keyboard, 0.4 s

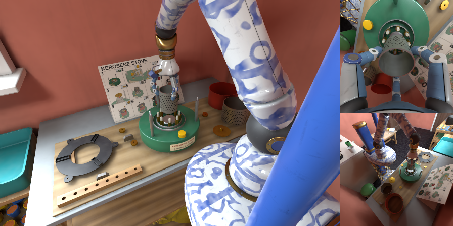R -17 363 654, 0 100 1, -44 -1 90, 69, tips 0 -43 146, 37 21 146, -37 22 146. Base. Camera 1366, -2 58 81, 100 3 0

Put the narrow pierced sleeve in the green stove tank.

> f3 s2 x15
